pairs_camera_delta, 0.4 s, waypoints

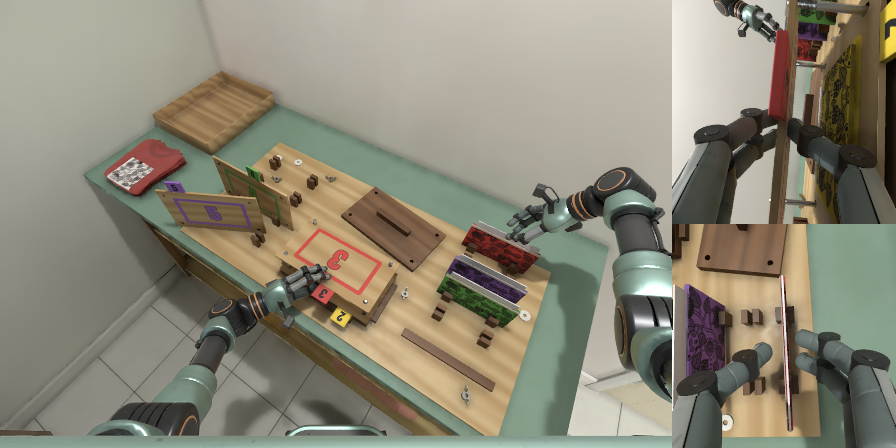R 440 17 817, -41 33 85, 56 -65 52, 20, tips 0 -19 145, 12 18 146, -12 18 146. L -30 124 793, 90 -38 23, 5 60 80, 0, tips 0 9 145, 12 -8 146, -12 -7 146. Base. Head 0 54. Camera 1641, 0 -58 -81

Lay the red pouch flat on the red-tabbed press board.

R: position x=-1 y=+14 z=+21 rotation rx=-0.2 ry=-0.4 rz=+0.0 grip=-6 thumb thumb_x=+0 thumb_y=+4 thumb_z=+0 index index_x=+0 index_y=-2 index_z=+0 middle middle_x=+0 middle_y=-4 middle_z=+1 | L: position x=+1 y=+14 z=+18 rotation rx=-10.3 ry=-6.8 rz=+5.5 thumb thumb_x=+0 thumb_y=-25 thumb_z=-14 index index_x=+0 index_y=+26 index_z=-16 middle middle_x=+0 middle_y=+26 middle_z=-16 | base forward=+0 left=+0 turn_left=+0.0
